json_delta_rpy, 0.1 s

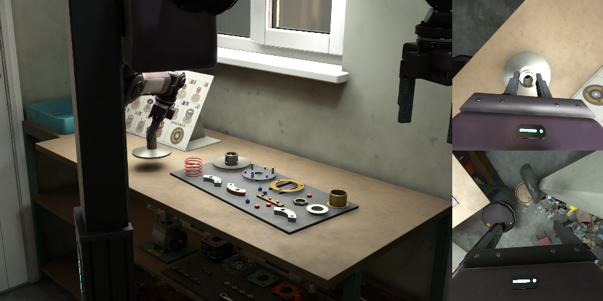R 343 -494 1227, 0 0 -100, 0 -100 0, 110. L 136 631 915, -34 16 -93, 43 90 0, 33. Base. Camera -236 -1201 1466, 31 90 -31, 94 -33 0

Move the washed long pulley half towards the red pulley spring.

{"right": {"position": {"x": 0.3, "y": 0.5, "z": 0.1}}, "left": {"position": {"x": -0.2, "y": -0.4, "z": -10.2}, "rotation": {"roll": 0.0, "pitch": 0.0, "yaw": 0.1}, "grip": 0.00}}
